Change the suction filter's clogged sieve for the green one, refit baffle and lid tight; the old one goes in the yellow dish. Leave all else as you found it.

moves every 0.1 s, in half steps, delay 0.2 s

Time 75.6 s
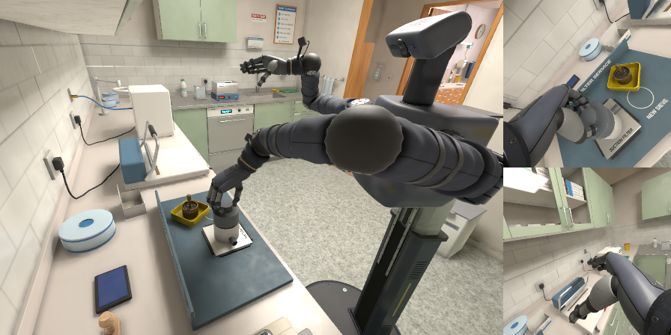C527 R503519480421551466443457570096t515488623i521606624m504606625r487607622l472604602e579552542 L488600387500600500600500504031t516477624i521431626m504430625r488437622l472435609e545525316

L502500496500576498500
L502500496502568498500
L500500494502564498500
L500500496502562500500e500562476
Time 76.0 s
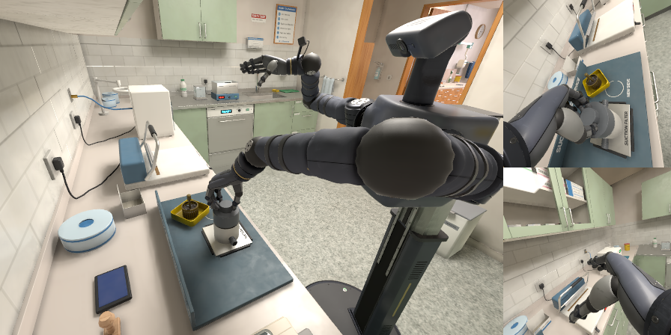C527 R503520481421551466443457570096t515488623i521606624m504606625r487607622l472604602e579552542 L489600387500600499583499444031t516476624i521430626m504430626r488437622l472435609e549527307

L500500496500564500500e494592480
L500500496500572498500e488606494
L500500496500580498500e482602518
L500500494500588498500t500470489i499521493
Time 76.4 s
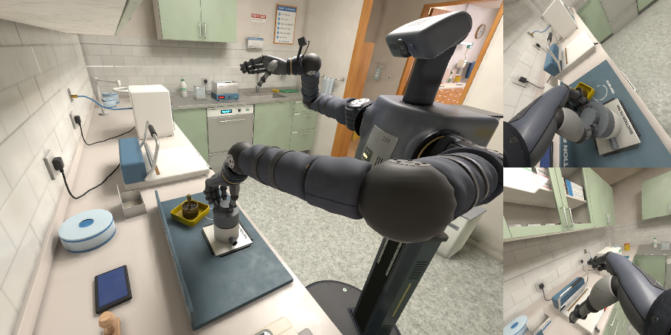C527 R503519480421551466443457570096t515488623i521606624m504606625r487607622l472604602e579552542 L489600387499600500539500408031t516477624i521430626m504430626r488437622l472435609e548544304

L500502494500598498500
L498502496498604498500
L498500496498608498500t501471491i499520494e452498607
L498500496500594498500t500486497i499510498m500506498
